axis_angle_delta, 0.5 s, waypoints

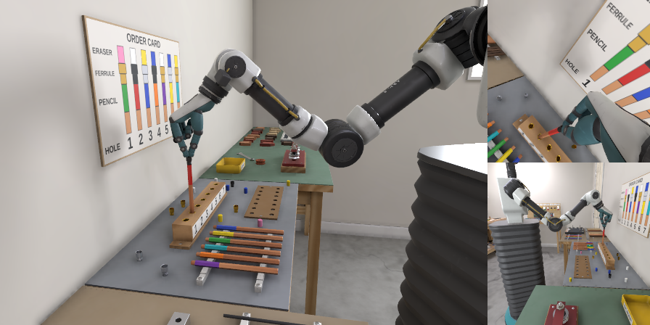R 593 -328 1087, 0 0 -100, 99 -13 0, 0, tips 14 41 124, 17 52 126, 6 45 65, -10 42 57, -22 41 52. Base. Camera 612 414 1254, -20 -95 -26, -98 21 -1

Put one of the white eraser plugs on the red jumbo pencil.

position: -0.2 -5.7 -1.0; rotation: 0.27 -0.19 -0.95 13.7; gripper: 0.7; thumb: 0.1 -1.2 0.0; index: -0.1 1.3 0.0; middle: 0.0 0.1 0.7; ring: 0.0 -0.1 0.5; little: 0.0 -0.1 0.4
base: 0.0 0.0 0.0
